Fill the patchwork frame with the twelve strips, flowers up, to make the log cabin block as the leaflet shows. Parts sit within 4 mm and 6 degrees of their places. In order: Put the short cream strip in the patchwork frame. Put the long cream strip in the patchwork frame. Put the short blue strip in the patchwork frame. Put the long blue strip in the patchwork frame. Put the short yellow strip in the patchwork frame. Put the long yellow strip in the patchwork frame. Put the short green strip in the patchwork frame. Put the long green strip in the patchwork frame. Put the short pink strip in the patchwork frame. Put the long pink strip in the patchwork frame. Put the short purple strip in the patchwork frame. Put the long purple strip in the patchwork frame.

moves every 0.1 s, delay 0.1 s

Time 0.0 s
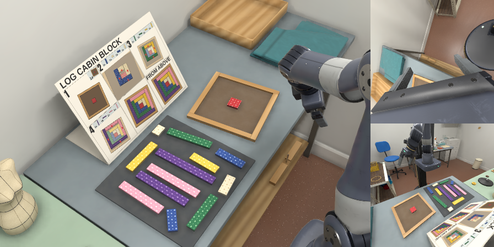C548 R591714451546585526501529404110e582612371

hold
B503496494
B509488479
B515477462
B519471452
B520471452
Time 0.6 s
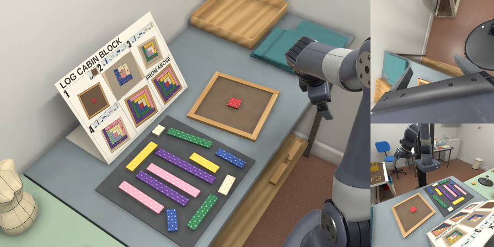C548 R599714459548585523493529405110e583612378

B516477461
B509487478
hold
hold
hold
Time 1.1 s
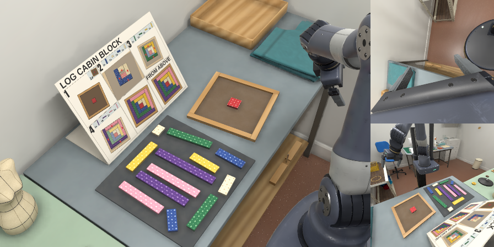C548 R609714469550585518484529406110e586612391

hold
hold
R500502500
R500508500e500508500
R500515500e500516499
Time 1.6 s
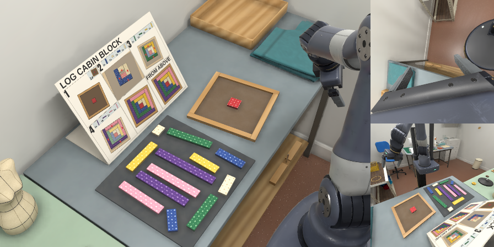C548 R609715469550585518484529406110e586614392

R500521499e500521500
R500525500e500521503
R500523500e500521502
R500522500e500521500
R500520499e500521499
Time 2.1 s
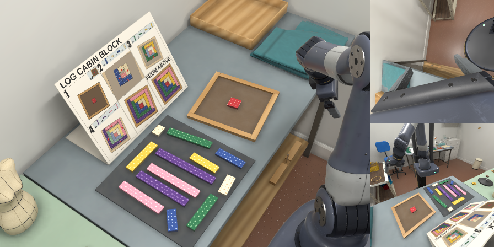C548 R609728469550585518484529406110e586625392

R500520500e500520499
R500520500e500521500
R500521500e500521500
R501520500e500521500
R501520500e500521500
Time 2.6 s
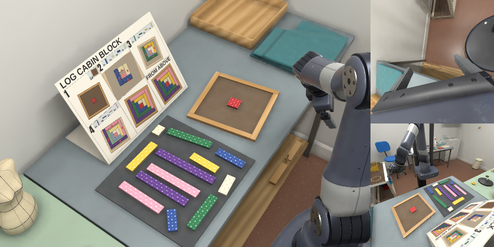C548 R609739469550585518484529406110e586636392

R500520500e500521499
R500516499e500521496
R500508499e500514496
hold
hold
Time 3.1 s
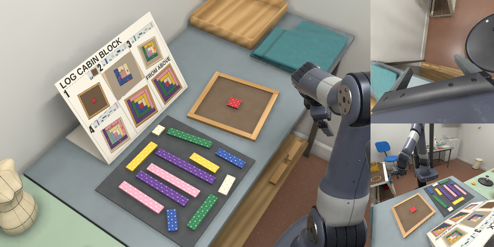C548 R609746469550585518484529406110e586645391

hold
R500501500
hold
R495500500499498500500
R487501501498495499500
R476501502497491498500
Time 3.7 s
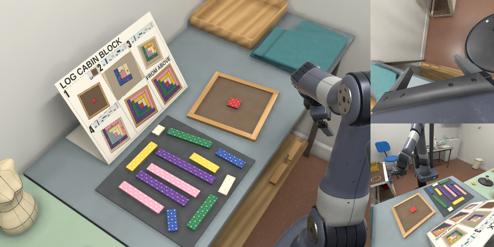C548 R608746469549585518487528405110e585645391

R465502503496488497500
R457502504495485496460
R454503505494483495460
R451503504494482495460
R449503504495482495460
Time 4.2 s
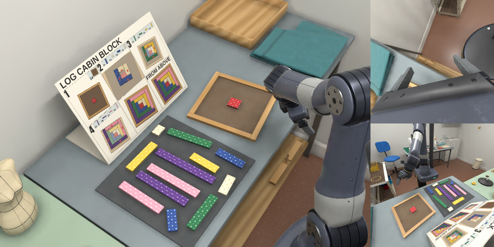C548 R589747471550583523510520403101e580645394

R447503504495483494460
R445503504495483494460
R443503505496483494463
R445503504497484494500
R444504504498485495500
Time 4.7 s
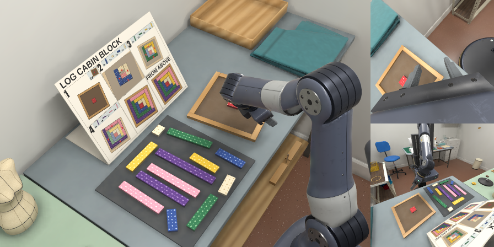C548 R557748474551579533546508411052e565650401

R444504504498486495500
R444503504499486495500
R445503504500487496500
R445503503500488496500
R444503503500489496500
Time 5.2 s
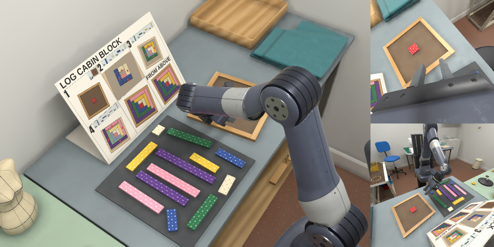C548 R526750476549575544567500426037e548658405

R445503504501490497500
R444503504502491498500
R443503503502491499500
R444503503503492500500
R449503503503493500500
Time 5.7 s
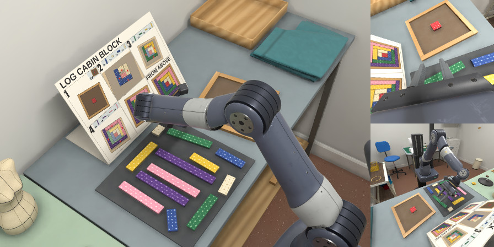C548 R496752478544572554579497439037e531671406

R454503502503494500500
R465502502502496501500
R478503501502497501500
R490504501
R497503501
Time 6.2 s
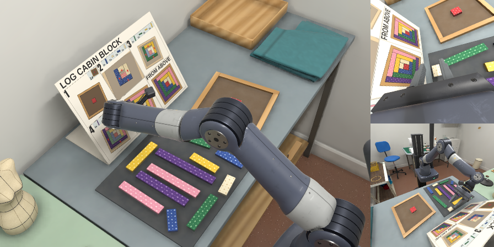C548 R476754479540569560584500445037e522681406

R500502501
R501501500
hold
hold
hold
hold
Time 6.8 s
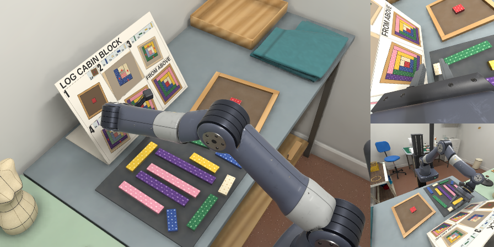C548 R476755479539569560584500445037e521682407

hold
hold
R502498500
hold
R502499500
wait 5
R503510500
R505521501500501500500
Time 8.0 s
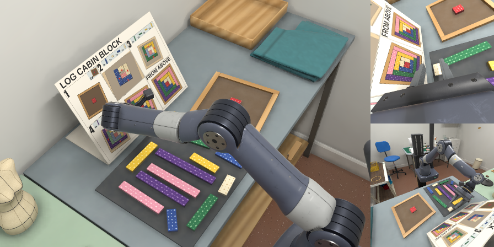C548 R476755479539569561584501445037e522681407

R505523501
R504518501
R503513500
R502510500
R501507500
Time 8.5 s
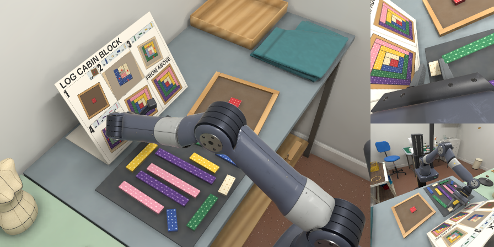C548 R478766479540569560583500445037e520685408

R501504500
hold
hold
R501499500500500500463
hold
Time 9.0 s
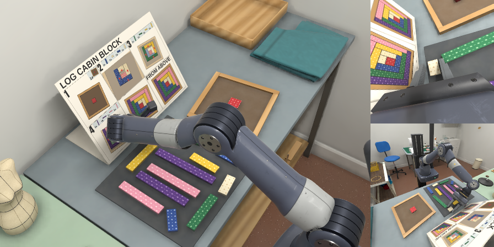C548 R478768480540569560583500445035e519686408

hold
hold
hold
hold
R501492500500500501500
R504485502501500502500
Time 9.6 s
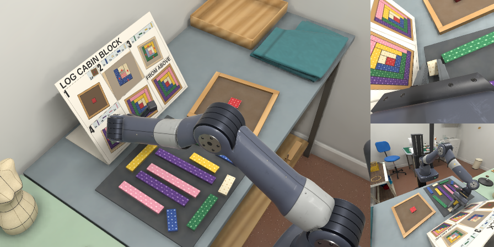C548 R478767480540569560583500445026e520685408

R515483509501499501500
R528486516500498500500
R538488523500497499500
R544491526500496499500
R546494527500496499500
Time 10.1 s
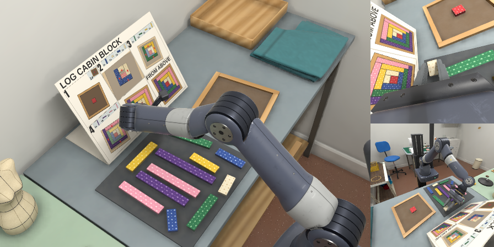C548 R488761486538569562585501447026e527677410

R546495527500497499500
R547497528500498499500
R547498528500498500500
R547500528500498500500
R545501527500498500500
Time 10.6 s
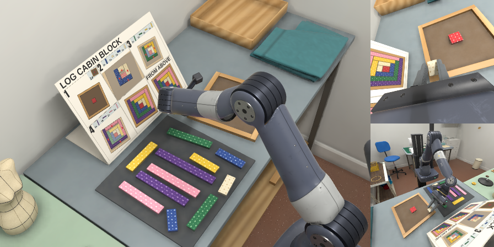C548 R515759502534569563588500452026e544668417

R540503524500498500500
R534503519
R524504513
R514505508500499500500
R507505503
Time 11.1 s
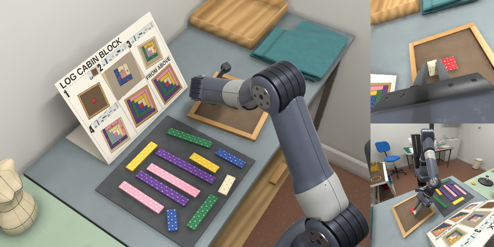C548 R532761512533569564589500454026e551667421

R503503500
R500501499
hold
R500500500
hold
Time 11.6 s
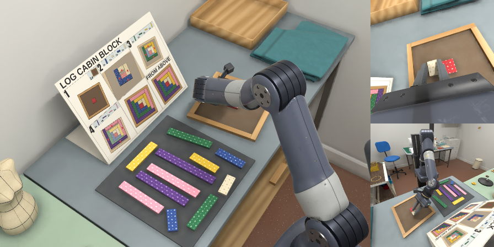C548 R534763513532569564589500455026e552667422

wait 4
R500499499
hold
hold
hold
R501504498500501499500
R501508497501502499500
R501508497
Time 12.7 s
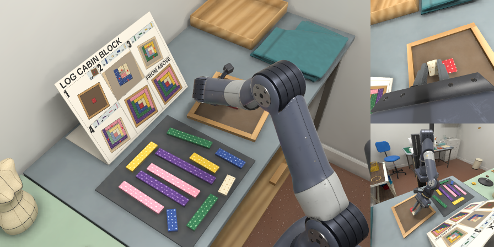C548 R533764513534569564589499454026e551668423

R501506498
R503505499
R504502499
R503500499
R501499499500500500511
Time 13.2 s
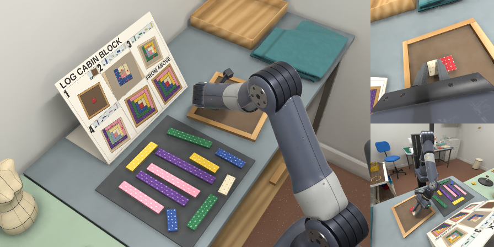C548 R534767512534569564589499454026e550669424

hold
hold
hold
hold
hold
R501493497501500501500
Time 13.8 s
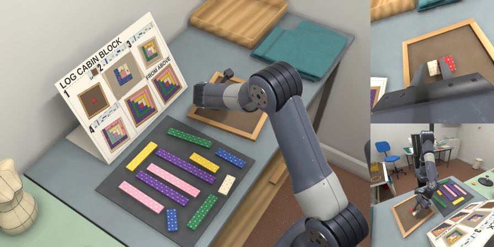C548 R534767512534569564589499453037e550669424

R501488493
R500488481500501502500
R499491468499503503500
R499493456498504503500
R498493451497504503500
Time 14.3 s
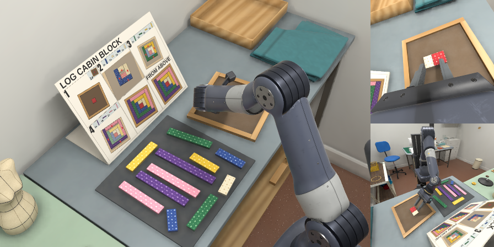C548 R534762499534570563587502450037e552662415

R498494449497503503500
R499495449497503503500
R499497448497503502500
R498498448498502502500
R498499448498501501500
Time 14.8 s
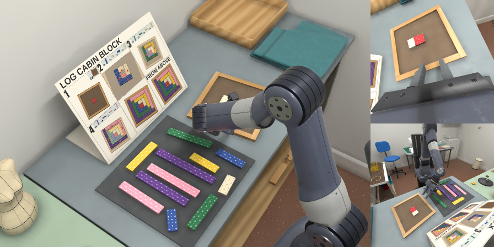C548 R532759472533574558584504446037e556653400

R498500448497501501500
R498501449497500501500
R498502449498499501500
R498503448498498500500
R498504450498497499500
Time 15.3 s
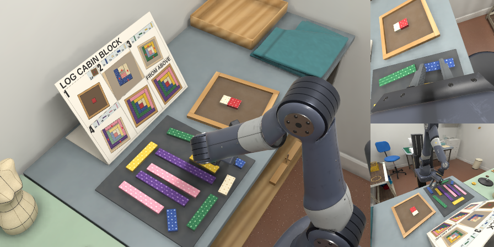C548 R531760444532576556585504447037e559648387

R498505455498496499500
R498505462498496499500
R499505474498497498500
R499506485
R500506493499500499500
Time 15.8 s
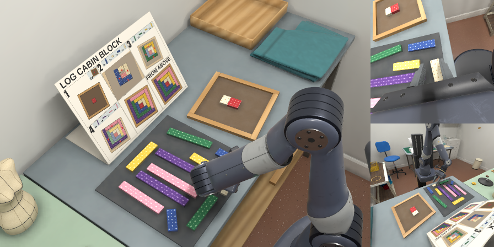C548 R530762427530577557588500452037e558648380

R500504498
hold
hold
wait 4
R501500501
R501501501
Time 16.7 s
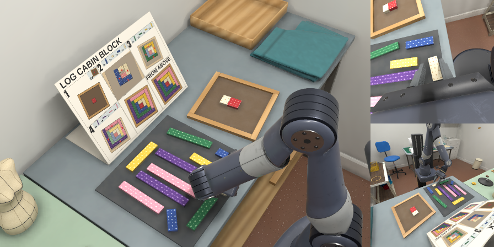C548 R530764426531577556588500452037e557648380

hold
hold
hold
R501504500500499500500
R502509501
R502510501
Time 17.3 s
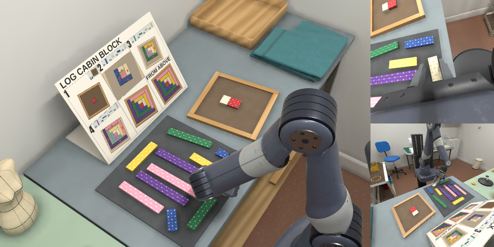C548 R531766426530577556588500453037e555649381

R501507500
R501503500
hold
hold
R500500500500500500463
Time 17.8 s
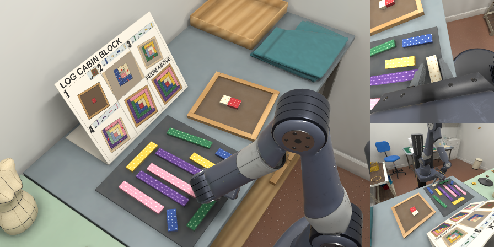C548 R531768427530577556588500453037e554649381

hold
hold
hold
hold
hold
R501492501500500503500
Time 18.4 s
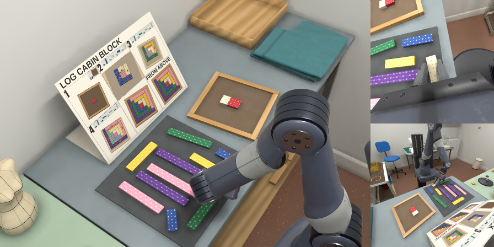C548 R531768427530577556588500453026e554650381

R502486503501499505500
R503485513501495507500
R504488525501491508500
R505491537502487508500
R506493545502484507500
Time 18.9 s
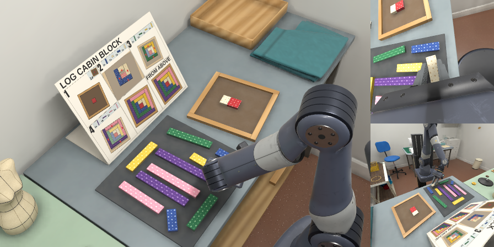C548 R532762434516579559592510461026e564646381

R506494550502482506500
R506495550503482505500
R506495550503481504500
R506496550503481502500
R506497547503481501500
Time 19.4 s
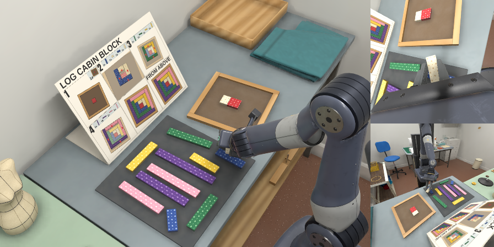C548 R534760460488577562598520494026e573645386

R506498544503481500500
R505497543503481500500
R504498540503482499500
R504499537503482499500
R504499535503481498500
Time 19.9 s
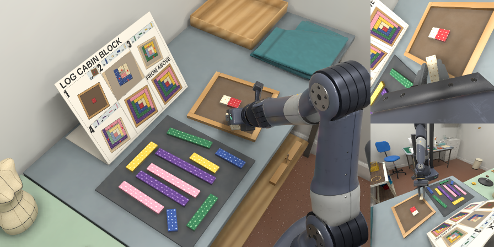C548 R537759484465574557593519532026e576649403

R504499533503481498500
R503500532503482498500
R503500531503482497500
R503501529503482497500
R503501527503482496500
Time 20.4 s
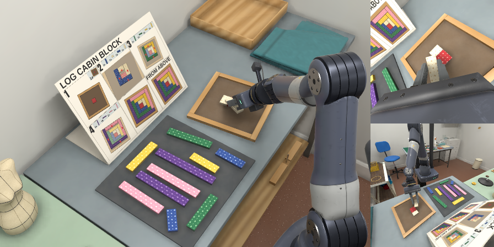C548 R538760500451574547579514560026e578654414

R503501526504482496500
R503501525504482496500
R503502524503484496500
R502502521503485496500
R502502517503487496500
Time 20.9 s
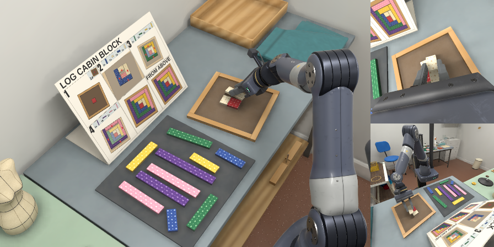C548 R540761515443576532553504585026e581664430

R501502511502491497500
R500504506501495498500
R500504503
R500503501
hold
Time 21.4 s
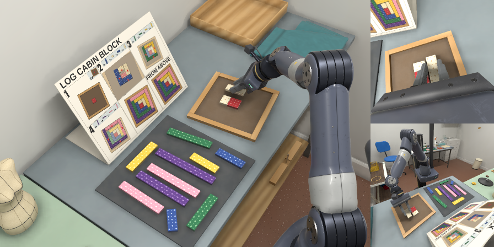C548 R540763519443577528545501589026e581668434

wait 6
R500499498
hold
hold
hold
R499502498
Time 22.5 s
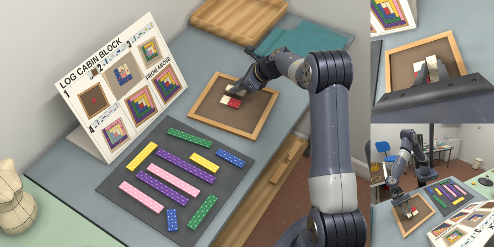C548 R540763518443577529545501589026e581667434

R499505496499499501500
R499506496
R500504498
R500504499
R500504499
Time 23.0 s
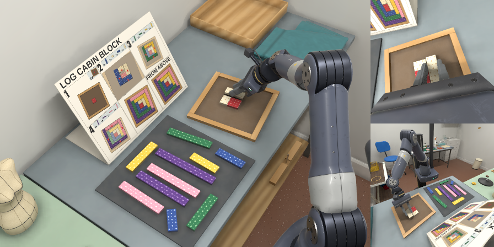C548 R540766517442577527545502589026e581668435

R499503498
R499502496
hold
R500499498500500500511
hold
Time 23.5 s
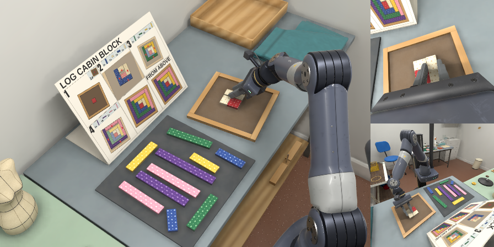C548 R539767516442577528545502589027e581668435

hold
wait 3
R499493498501501500500
R498488494501502501500
R494488485500506502500
R490494475498511503500
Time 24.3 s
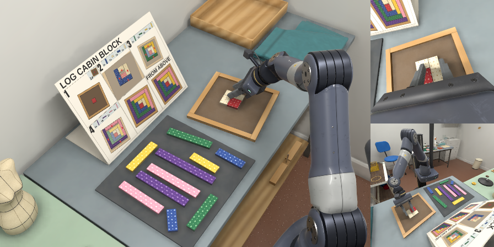C548 R539764515442576529547502588037e580665431

R486495465497515504500
R484495460497517503500
R482494456497517503500
R481495454497516503500
R480496452498516502500
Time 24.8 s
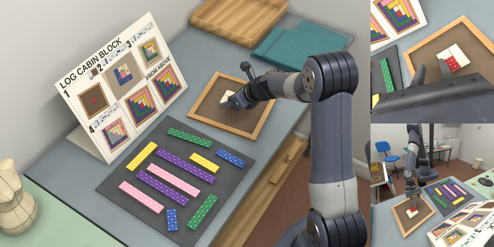C548 R530761494448575542570509571037e575654413

R480496453498515501500
R481497453498513501500
R481497452499511500500
R481498451499510500500
R480499451499510500500
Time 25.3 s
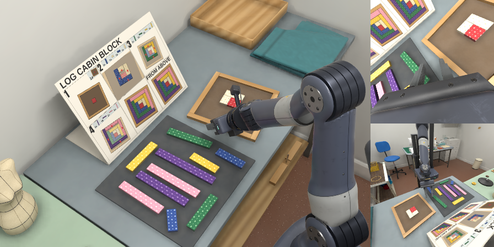C548 R521760472458575551584511553037e571648398

R480500453500509499500
R480500453500507499500
R480500453499506499500
R481501452499506498500
R480502452500506498500
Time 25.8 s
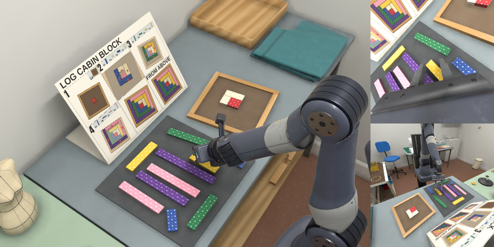C548 R510759446468576557592509538037e568645385

R480502452500507498500
R479502452500507498500
R480503452500507498500
R480503453500508498500
R480503454500509497500
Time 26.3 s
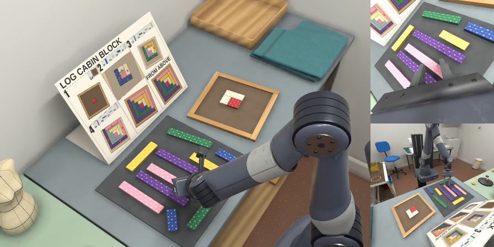C548 R498760418481576562597504524037e558647374

R482504458500510497500
R486504466500509498500
R490504477500506499500
R494505487499504499500
R497505495
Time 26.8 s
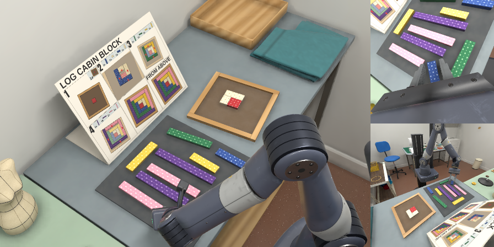C548 R490762399494576565600500510037e547652367

R499503499
hold
R501500501
hold
hold
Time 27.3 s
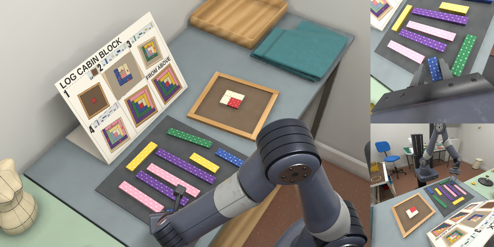C548 R490764399495576564600500508037e546653367

hold
hold
hold
R501500501
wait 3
R500504501
R500509502500499500500
R500510501
R501507500
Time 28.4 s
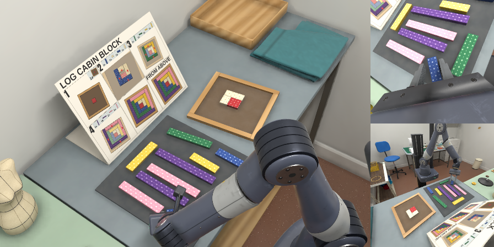C548 R490766399494576564600500509037e544653367

R501504500
R501501501
hold
R500499501500500500463
hold
